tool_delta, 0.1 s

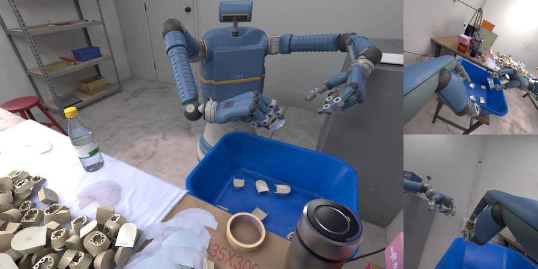R 259 426 712, 84 54 -5, 48 -79 -39, 24, tips 27 41 198, 27 111 200, 11 71 102, -19 68 90. L 465 398 793, -82 58 2, 2 -1 100, 59, tips 27 -16 198, 27 -133 199, 11 -70 120, -18 -65 106. Camera 1334, -2 56 83, 100 4 0

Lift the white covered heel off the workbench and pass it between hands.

R547516546496514481485t501515497i502486497m500500500r500500500 L498498493499504501501t500500500i500500500m500500500r500500500
